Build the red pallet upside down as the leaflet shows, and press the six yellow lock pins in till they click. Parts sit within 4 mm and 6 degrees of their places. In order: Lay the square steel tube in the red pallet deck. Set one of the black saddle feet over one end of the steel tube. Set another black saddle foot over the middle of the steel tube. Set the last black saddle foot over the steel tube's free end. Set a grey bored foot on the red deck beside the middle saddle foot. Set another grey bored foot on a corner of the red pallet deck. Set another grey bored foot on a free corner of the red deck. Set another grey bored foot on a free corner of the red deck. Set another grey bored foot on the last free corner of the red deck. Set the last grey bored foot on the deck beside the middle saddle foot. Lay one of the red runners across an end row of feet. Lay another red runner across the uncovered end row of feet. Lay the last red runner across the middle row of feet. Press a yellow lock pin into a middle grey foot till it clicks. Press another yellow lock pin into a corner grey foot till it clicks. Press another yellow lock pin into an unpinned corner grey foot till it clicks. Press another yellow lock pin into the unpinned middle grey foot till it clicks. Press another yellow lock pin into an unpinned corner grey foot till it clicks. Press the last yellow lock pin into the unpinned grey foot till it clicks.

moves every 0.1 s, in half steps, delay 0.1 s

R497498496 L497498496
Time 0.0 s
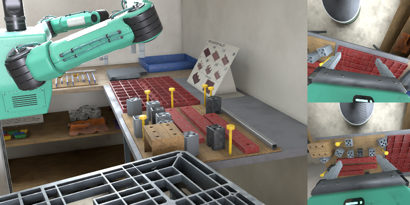C517 R479563616500600500468500595110e487524525 L431585705500600500468500595110e353544754

B501501496
B502502487
B505504474
L502498498 B507505461
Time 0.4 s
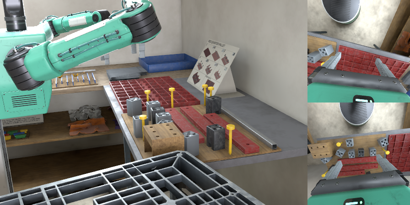C517 R480563612500600499472501596110e485524521 L436585703501600500471500596110e360544755

B510507450
B511508441
B513509434
B514510428
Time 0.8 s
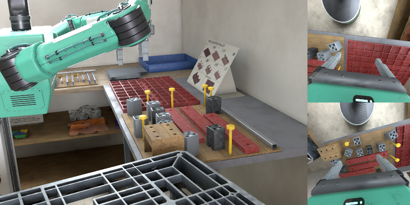C517 R486563595500600499489501599110e474524504 L459586692500600500489500599110e392544757

B514510426
B514510426
B514509428
B513509432
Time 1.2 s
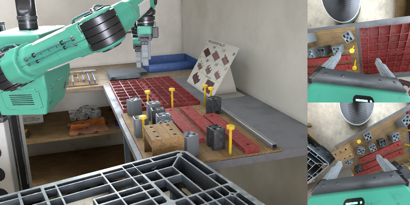C517 R489563571500600500511500599110e457524486 L484585672500600500511500599110e434544750

B512508440
B510507450
B507506460
B505504471
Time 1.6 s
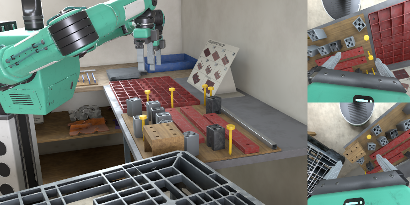C517 R488563555499600500527500596110e442524476 L499586655500600500527500596110e461544740

B503502485
hold
hold
hold
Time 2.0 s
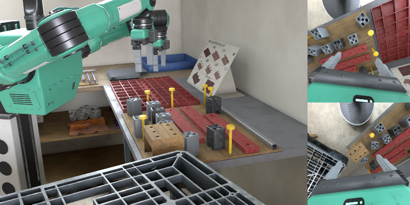C517 R487563552500600500530500596110e440524474 L501585652500600500529500596110e466544738

hold
hold
R481498481 L521506491500508500460
R462498464 L546514482500518500460
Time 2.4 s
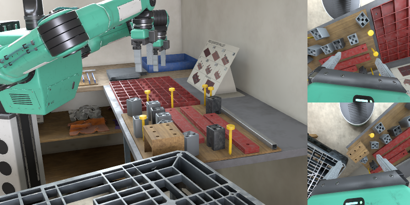C517 R486563551499600500529501596110e439524473 L503586652500600500532500595099e467544737

R449498450 L565520473500526500460
R442500441 L580524467500532500460
R439500439 L588526465500534498466e552492449
R439498439e435510450 L590528467500534498500
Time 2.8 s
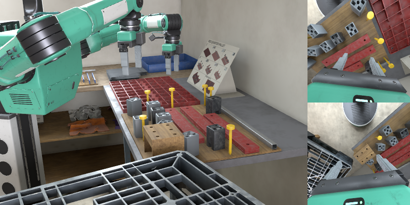C517 R474563539500600500530500596110e427527461 L520592645499600500552500585057e477543728

R438498441e433510452 L588526467500534498500
R438498441e432516454 L588528467500534498500
R440498441e430520457 L588528467500534498500
R442498441e429520461 L588528467500534498500
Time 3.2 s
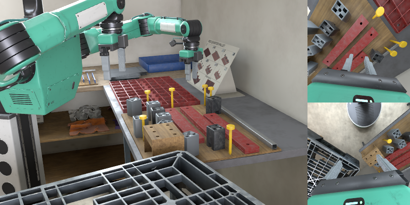C517 R461563526500600500530500596110e411530451 L540598638499600500572501569036e487544716

R439498439e423520464 L590528467500536498500
R440498441 L590530469500536498500
R440498441 L590532469500534498500
R440500443 L588534467500532498500
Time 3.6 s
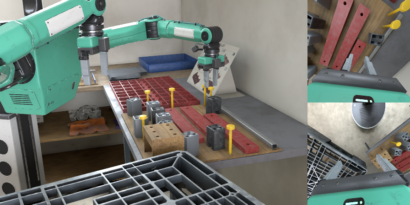C517 R448563513500600500529500596110e393535443 L560605631499600500588501547036e497547701

R440500443 L584540470500532498500
R440498441 L582544470500532498500
R440498443 L575548474500524498500e529530406
R440498443 L565554477499516496500e524530411
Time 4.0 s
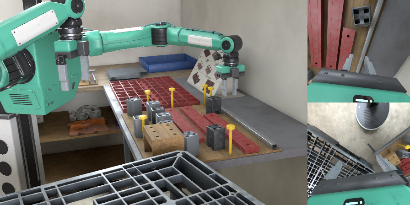C517 R435563500500600500529500596110e374542439 L578615624499600500596501527036e504553682

R440498443 L542548487499508496500
R445498446 L519538495
R455498459 L506524501
R469498473 L500514502
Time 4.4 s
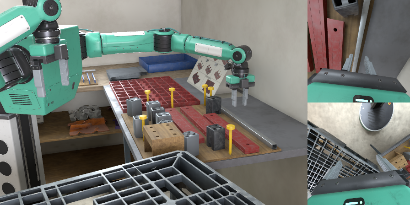C517 R424563488500600500529500596110e356549439 L584624622500600500597500523036e506558674

R484498488 L501508504
R496498499 L498506502
Re500494500
L498500502
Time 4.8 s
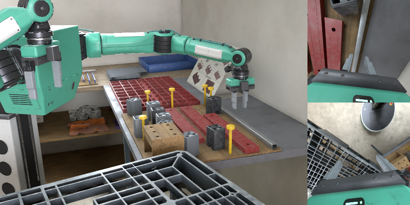C517 R422563486499600500529500596110e353550440 L584626622500600500597500523036e506559674

hold
hold
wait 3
R496496503 L496496503
hold
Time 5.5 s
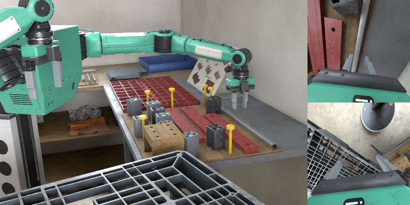C517 R422563486499600500530500596110e353549440 L584626622500600500597500524036e506559674

R496496503
hold
hold
L492518501
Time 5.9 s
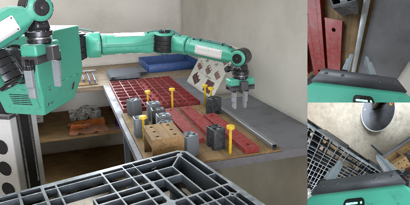C517 R422563486499600500530500596110e353549440 L584626622500600500597500524036e506559674

L488538502
L490554504
L494558503
L496548503
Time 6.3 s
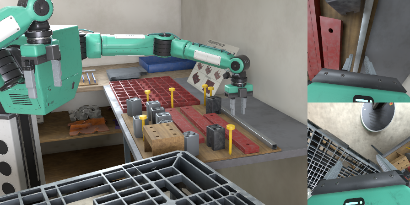C517 R422563486499600500530500596110e353549440 L582637622500600500597500524036e506565674

L498532500
L498516500
hold
hold
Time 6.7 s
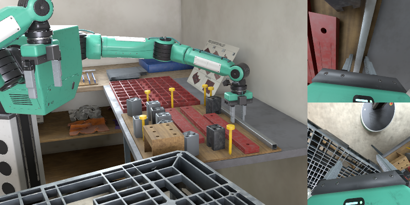C517 R422563486499600500530500596110e353549440 L582641622500600500597500524036e506567673

L498498502500500500464
L498498502
hold
hold
